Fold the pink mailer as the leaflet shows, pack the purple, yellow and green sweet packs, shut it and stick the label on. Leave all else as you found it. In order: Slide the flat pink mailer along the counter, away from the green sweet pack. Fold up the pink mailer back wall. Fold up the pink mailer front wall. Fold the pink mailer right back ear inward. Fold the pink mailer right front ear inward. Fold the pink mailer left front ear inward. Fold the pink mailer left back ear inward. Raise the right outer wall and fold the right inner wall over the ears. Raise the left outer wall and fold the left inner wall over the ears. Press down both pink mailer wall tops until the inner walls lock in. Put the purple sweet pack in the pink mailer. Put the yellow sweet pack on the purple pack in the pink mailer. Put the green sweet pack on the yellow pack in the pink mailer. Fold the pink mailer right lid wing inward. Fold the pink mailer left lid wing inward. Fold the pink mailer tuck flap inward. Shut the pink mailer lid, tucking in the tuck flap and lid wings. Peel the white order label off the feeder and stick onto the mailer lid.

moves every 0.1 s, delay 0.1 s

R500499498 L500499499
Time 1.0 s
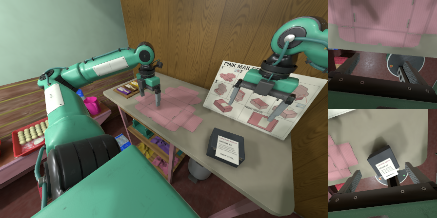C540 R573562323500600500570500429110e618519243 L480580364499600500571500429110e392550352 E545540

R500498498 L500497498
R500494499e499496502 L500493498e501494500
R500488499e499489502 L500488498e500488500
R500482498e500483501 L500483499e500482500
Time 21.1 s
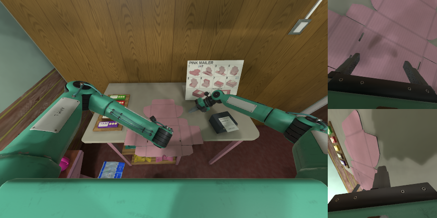C550 R545655377423564499564577501000e627594298 L497654328492583554594488532110e424580332 E500550

L517513490
L505510495502499499500
L498509500
L498510500
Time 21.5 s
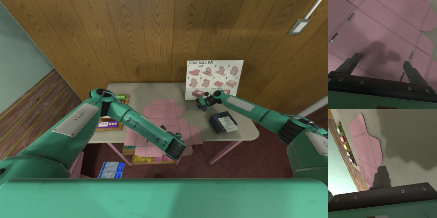C550 R544655378421561499561579501000e627594298 L504659325490580558592485536110e430585331 E500550

L498507501
hold
hold
hold
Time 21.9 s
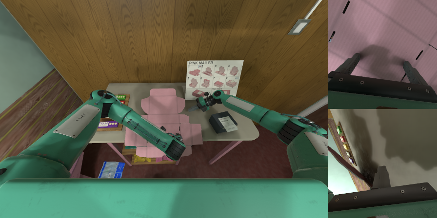C550 R544655378421562499561579501000e627594299 L504660325490580559592485536110e431586331 E500550

hold
R498499499
hold
hold
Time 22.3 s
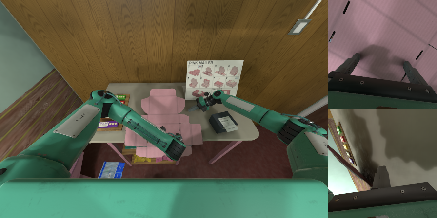C550 R544655378421562499562579501000e627594299 L504660325490580559592485536110e431586331 E500550

hold
R483498499500500503500
R468497499500500507500
R459497498500500508500
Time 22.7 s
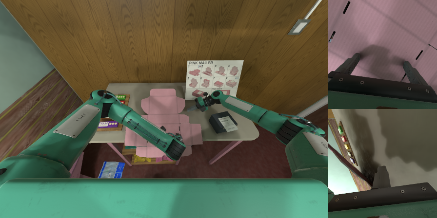C550 R538655378418558499558582501000e624597300 L504660325490580559592485536110e431586331 E500550

R460497499500500508500
R461497498500500508500
R463496498500500509500e482514507 L498504500500500500500
R473489499500500513500 L498504500499499502500
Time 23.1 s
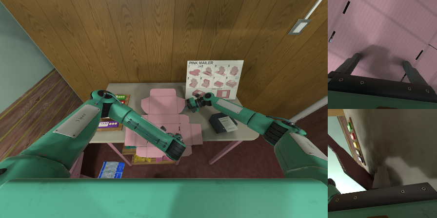C550 R522654377412548499548588501000e618603302 L504660325489580559592486536110e431586331 E500550

R486482500500500515500 L498504500498499504500
R495485499500500511500 L498505501497500506500
L498505502495501508500
R499498499500500501500 L498505503494503510500e510493502
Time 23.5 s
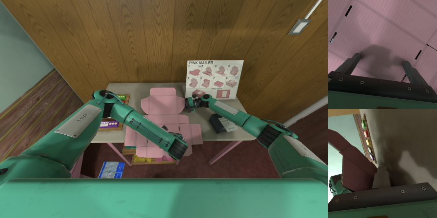C550 R518649377406534499534594501000e616607301 L504660326484581557592492537109e434586331 E500550

L498505504494506512500
L497506506495510512500
L497507507495513510500
L497508505496509508500
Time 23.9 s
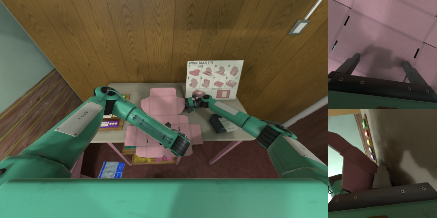C550 R518649377406534499534594501000e616608301 L504659328482581556597503526108e435581333 E500550

L497509502497504506500
hold
hold
R500490501499493502500 L498510504500507504500
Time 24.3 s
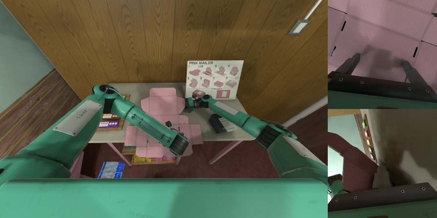C550 R518649377406534499534594501000e616608301 L504659328483581556597504523108e435580333 E500550

R500480502499486505500 L498510507503514504500
R499474502499482507500 L498512508505516501500e495493502
R500476496499482506500 L498512507504514498500e492494501
R501476481499484503500
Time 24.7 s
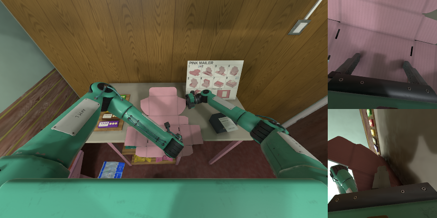C550 R519642378406527480526596505000e610606306 L504660330496577564600499507109e434578334 E500550

R501479465500487500500 L497509504500503501500
R501487456501491497500e524492489 L498508503
R500495452502494495500e528492484 L498508503
R498501453503497492500e530491481
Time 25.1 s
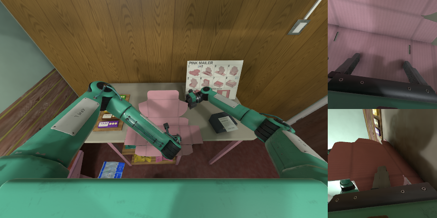C550 R519634364410528465526596510000e613603306 L504660331498576565600500503110e432577334 E500550

R496505455504501489500
R496517463504505487500
R497528471504509487500
R498534482503512488500
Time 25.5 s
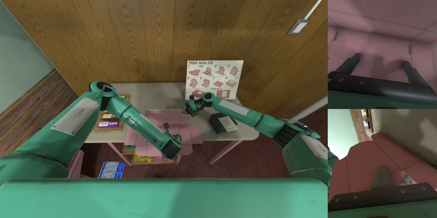C550 R517639347415543471541590514000e625599298 L504660331498576565600500503110e432577334 E500550

R500531492502515489500
R500530498502516489500
R500527500502514490500e506492498
R500518501501509493500
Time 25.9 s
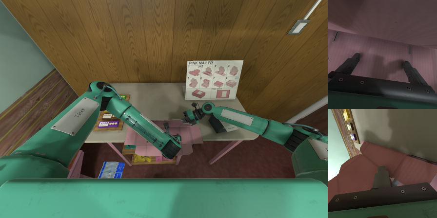C550 R517650344418556490556583507000e631598293 L504660331498576565600500503110e432577335 E500550

hold
hold
R500507502
hold
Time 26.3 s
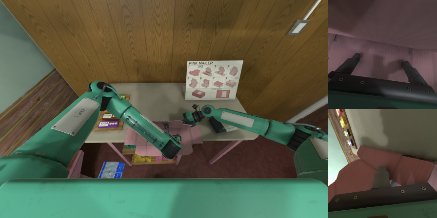C550 R517652345419559495559581504000e632596293 L504661331498576565600500503110e432577335 E500550

hold
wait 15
R500497500499494502500 L499506501
R500488500499488506500 L501504498
R499479500498485509500
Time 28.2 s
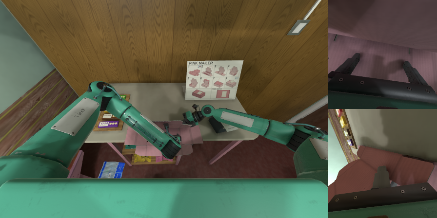C550 R518651344418557490557582507000e631597293 L504660331498576565600500503110e433577334 E500550

R499473500498485509500
R499467506498486511500
R499466515497488512500
R501475525496491512500
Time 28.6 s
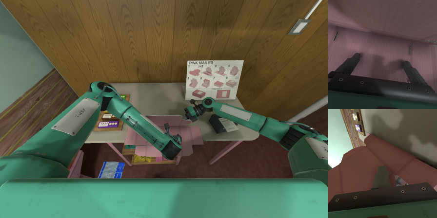C550 R518642345415547474545588514000e628599295 L505660330498576565600500503110e433577334 E500550

R502487533496494510500e475506521
R502497538498499506500e475503522
R501503539500502501500 L499503500498501500500
R500508539501504498500 L496495502495501500500
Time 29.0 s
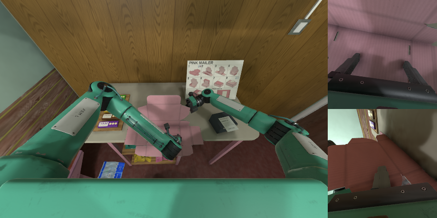C550 R519635360412533465531594512000e617601304 L505660330498576565600500502110e433577334 E500550

R504508537502505495500 L491487506492501500500
R524502522502508492500 L480487513485500500500e462476501
R547494505503511489500 L470492518478500500500e448471498
R560492492504513488500 L465497520474500499500e444475493
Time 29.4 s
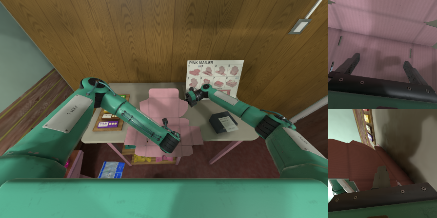C550 R523637371413539471537592512000e615599306 L501657332498583556600501502110e425572333 E500550

R557494484505514486500 L465500520473500499500e447481490
R537503469507515484500 L472508516479500499500e465494491
R517512453509516482500 L480514512486500499500e481502494
R503517443509515482500 L490515503493500500500e493508497
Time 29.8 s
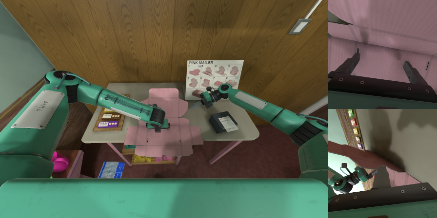C550 R545637362420560496560580508000e641586285 L487658341500598521600500502110e403564330 E500550

R498516442509514483500 L496510500e499507499
R493515447509512485500e516479480 L499506499e502503500
R490514453509510486500
R486514457508508487500
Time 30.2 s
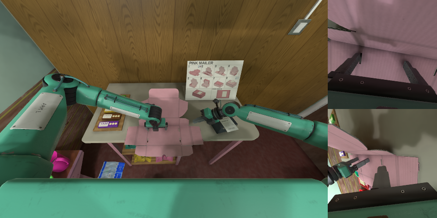C550 R544644341438576519578563505000e649577276 L486662342499598517600500502110e403566331 E500550

R481514459509507487500
R476515459510506486500
R471514459511505485500
R467515458512505485500
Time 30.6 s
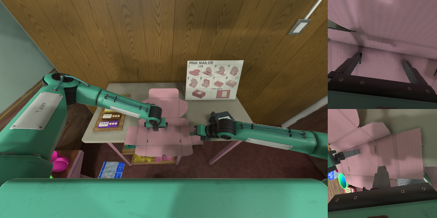C550 R537649325453582533587548504000e647584276 L486662342499599517600500502110e403565331 E500550

R464515456512505485500
R464515457512505485500e443568522
R466517461511505486500e438565516
R468521467510504488500e439557508
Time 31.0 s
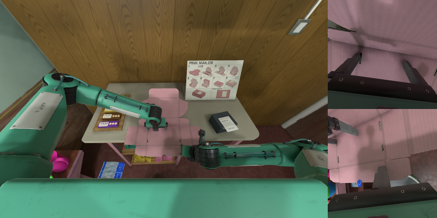C550 R523655307473583549596529504000e629609284 L486662342499599517600500502110e403565331 E500550

R473527480506502493500e454539501
R480530492503501497500e473522499
R490521499e489509499
R496509500e497503500
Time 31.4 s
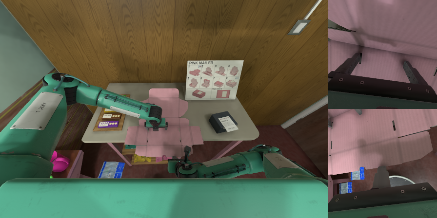C550 R512666298485580557598518502000e610626285 L486661342499599517600500502110e404565331 E500550

R499501501e501499500
hold
R500498501
R501493506500501500500 L499507494500501500500
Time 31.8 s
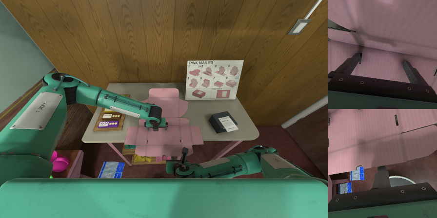C550 R511668299485580557598518502000e609627285 L486662342499599517600500502110e404565331 E500550

R503484511 L499509489
R503474512500501500500 L499510488500501500500
R503467513e500488516
R499465520 L499510492
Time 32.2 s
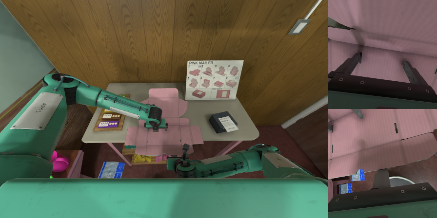C550 R512663302485581557598518501000e610626287 L486661341500598519600500501110e403566331 E500550

R495470527
R491478533
R489488536e493488519
R490502535e496490514
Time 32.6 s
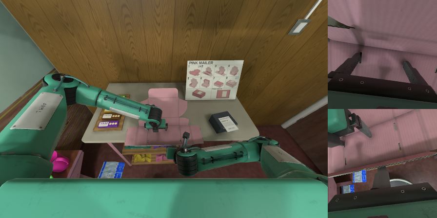C550 R510651311485581557598518501000e608621294 L486661341500598519600500501110e403566331 E500550

R493512531
R496513525
R498508519
R499502512
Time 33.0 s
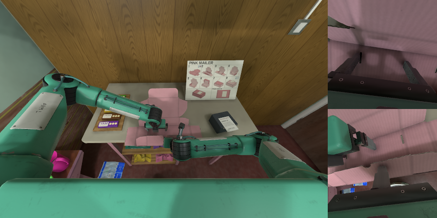C550 R508654323486581557598517500000e607618298 L486661341500598519600500501110e403566330 E500550

R499501509 L499510493498501500500
hold
hold
hold
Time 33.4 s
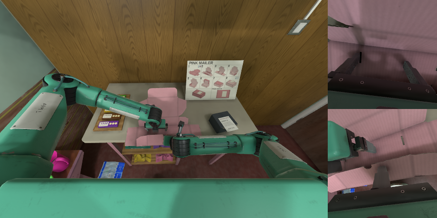C550 R508655326485581557598517500000e607618298 L486661341500598519600500501110e403566331 E500550

hold
hold
hold
hold
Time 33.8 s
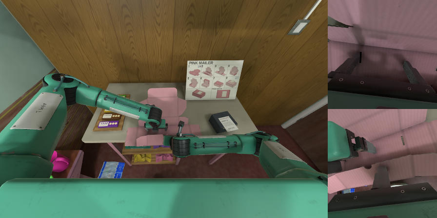C550 R508655326485581557598517500000e607618298 L486661341500598519600500501110e403566331 E500550

hold
hold
hold
hold
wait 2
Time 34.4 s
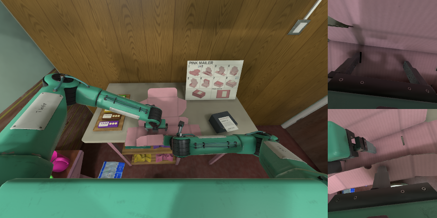C550 R508655326485581557598517500000e607618298 L486661341500598519600500501110e403566331 E500550

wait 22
R500495492
R501490481e499502499
R503489473e500502497
R506490471e502503495
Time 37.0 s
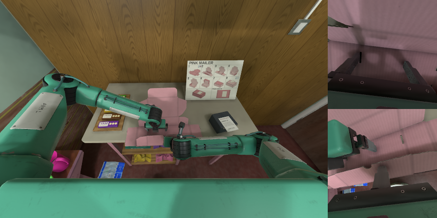C550 R508652321485580557598518500000e607618297 L486661340500598519600500501110e403566330 E500550

R508496470e504505491
R509501472499499500500 L499509495
R512491483495494500500 L500507496
R515476497491489499500 L501506497
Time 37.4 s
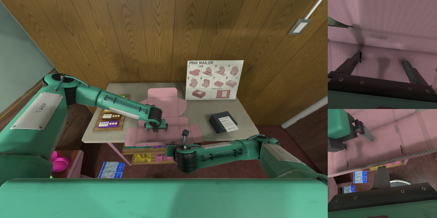C550 R511651311485581557598518501000e609620294 L486661340500598519600500501110e403566330 E500550

R519472507490486499500 L501505498
R522477512491484499500
R525487516494483500500e545453491
R527494519496482500500
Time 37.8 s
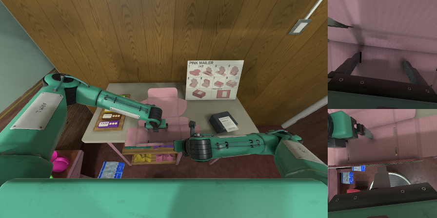C550 R520641313475588541596518520000e627602294 L486661340500598518600500501110e404566330 E500550

R528498520497482500500
R528498520497482501500
R527500522497482501500
R525502524498482501500
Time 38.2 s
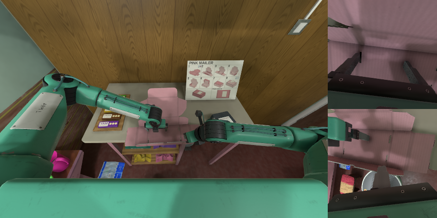C550 R530640320467589531589519540000e639590287 L486661341500598518600500501110e403566330 E500550

R521506526498482502500
R518508527499482503500
R516510528499481503500
R515511528500481503500
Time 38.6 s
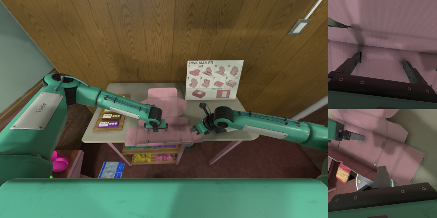C550 R539642331458589519576523561000e645581282 L486661340500598518600500501110e403566330 E500550

R514511529500482504500
R513511531501482504500
R509510535503482504500e488506517
R504509540505483504500e484508522
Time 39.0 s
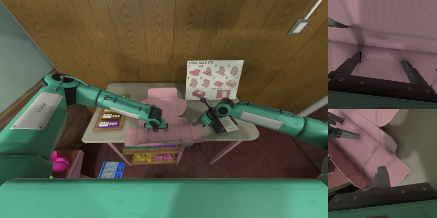C550 R545647343450587506556526578000e644581284 L486661340500598517600500501110e403566330 E500550

R495508541506484505500e479511526
R487508539506486505500
R475509529505491503500
R467510518503495502500
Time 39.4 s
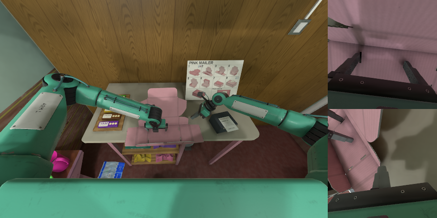C550 R545651360444583500535524591000e636585293 L486661340500598517600500501110e403566330 E500550

R475507507
hold
hold
R500499499501500500500
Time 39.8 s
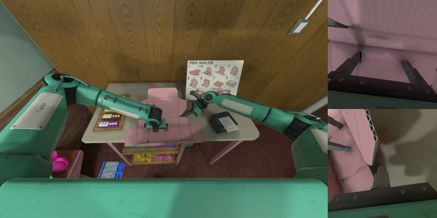C550 R536654365442582499530522593000e630589299 L486661340500598517600500501110e404566330 E500550

R500499497500501500500
R501495489499507499500
R503491479498513498500
R503492474499517498500
